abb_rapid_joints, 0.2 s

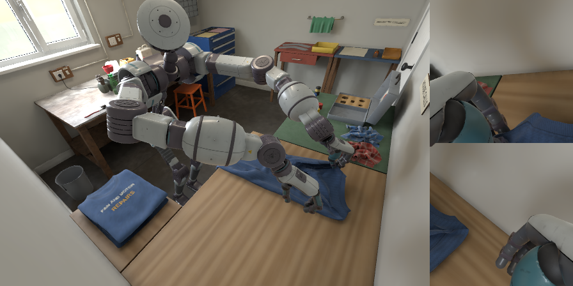R joints 134 39 -116 75 86 -43 32, 961 -249 164, 0 0 -100, 99 17 0, 44, tips 21 26 153, 30 90 155, 6 91 154. L joints 123 9 -114 48 66 -72 93, 1030 103 80, 4 4 -100, -72 -69 -5, 0, tips 20 -50 151, 29 -66 154, 6 -66 153. Torso joints 396. Base. Camera 1018 -730 797, -51 59 -63, 80 60 -8
T_ROB_R: MoveAbsJ [134.5,38.9,-116.1,74.9,86.5,-43.3,31.7], vmax, fine, tool0;
T_ROB_R: g_MoveTo 44.1;
T_ROB_R: Set_thumb [20.8,26.0,153.2];
T_ROB_R: Set_index [30.3,90.4,154.7];
T_ROB_R: Set_middle [5.8,90.6,154.5];
T_ROB_L: MoveAbsJ [122.8,9.1,-113.7,48.2,66.3,-72.0,92.6], vmax, fine, tool0;
T_ROB_L: g_MoveTo 0.0;
T_ROB_L: Set_thumb [19.6,-49.7,151.3];
T_ROB_L: Set_index [29.3,-66.0,154.1];
T_ROB_L: Set_middle [5.6,-66.4,152.8];
Set_torso [395.8];
Set_base [0.0,0.0,0.0];

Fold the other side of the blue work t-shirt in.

T_ROB_R: g_MoveTo 44.2;
T_ROB_R: Set_thumb [21.1,26.5,153.2];
T_ROB_R: Set_index [30.3,90.5,154.6];
T_ROB_R: Set_middle [5.9,89.8,154.4];
T_ROB_L: MoveAbsJ [123.1,10.5,-115.2,49.3,64.6,-66.2,88.5], vmax, fine, tool0;
T_ROB_L: Set_thumb [22.7,-58.7,148.3];
T_ROB_L: Set_index [28.9,-57.5,150.9];
T_ROB_L: Set_middle [5.7,-66.6,152.5];
Set_base [-0.1,0.0,0.0];
